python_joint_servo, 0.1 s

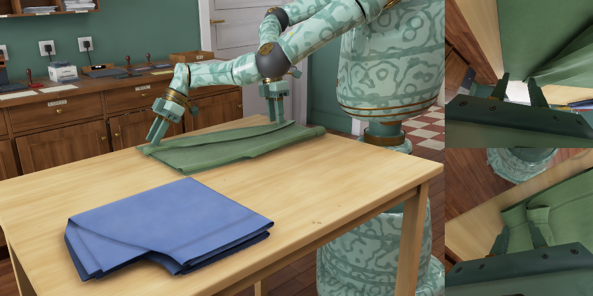R joints 81 5 -106 97 -128 83 -146, 343 52 30, -10 9 -99, -59 80 13, 40. L joints 62 13 -55 47 37 -86 97, 682 274 28, 43 42 -80, -63 77 7, 40. Torso joints 320. Base. Camera 229 1370 406, 21 -92 -34, -98 -20 -5
right.servo_j([1.407, 0.095, -1.852, 1.686, -2.234, 1.440, -2.542])
right.gripper.move(0.040)
left.servo_j([1.077, 0.231, -0.961, 0.824, 0.643, -1.495, 1.691])
left.gripper.move(0.040)
torso.move(0.320)
base.move(0.000, 0.000, 0.000)

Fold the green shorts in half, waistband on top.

right.servo_j([1.409, 0.104, -1.862, 1.689, -2.285, 1.467, -2.552])
left.servo_j([1.094, 0.190, -0.985, 0.751, 0.599, -1.417, 1.692])
torso.move(0.322)
